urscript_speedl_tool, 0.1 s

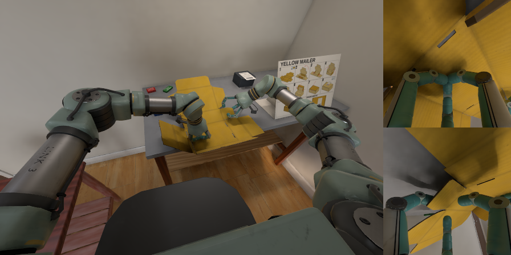R 198 468 572, -66 74 13, -62 -44 -65, 45, tips 0 -31 133, 26 15 133, -26 15 133. L 43 500 399, 19 97 16, -12 -14 98, 0, tips 0 9 132, 7 -3 130, -6 -2 132. Base. Camera 504, 0 73 68, 100 0 0

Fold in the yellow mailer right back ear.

speedl(in_tool([0.031, 0.076, -0.052, 0.27, 0.07, 0.00]), a=5) # right
rq_move(174) # right
set_thumb([0.000, 0.000, 0.000]) # right
set_index([0.000, 0.000, 0.000]) # right
set_middle([0.000, 0.000, 0.000]) # right
speedl(in_tool([-0.004, 0.000, -0.002, 0.00, 0.00, 0.00]), a=5) # left
rq_move(255) # left
set_thumb([0.000, 0.000, 0.000]) # left
set_index([0.000, 0.000, 0.000]) # left
set_middle([0.000, 0.000, 0.000]) # left
set_base([0.000, 0.000, 0.00])
